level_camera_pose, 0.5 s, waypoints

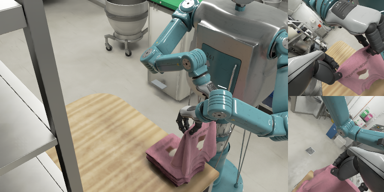R 256 739 819, 0 100 0, 67 0 -74, 2, tips 15 41 122, 20 57 124, 4 58 124. L 160 739 734, 0 100 0, 67 0 -74, 4, tips 18 -39 123, 23 -58 125, 5 -58 124. Base. Camera 1848, 0 62 78, 100 0 0
R564685455500600500567500426002t500500500i500500500m500500500 L540685434500600500567500426004t500500500i500500500m500500500 B500500500

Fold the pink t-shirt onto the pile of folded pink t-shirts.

R571689447500600500567499426000t503520491i501487495m501493497 L547690425500600500568500427000t500479491i498517493m500507497
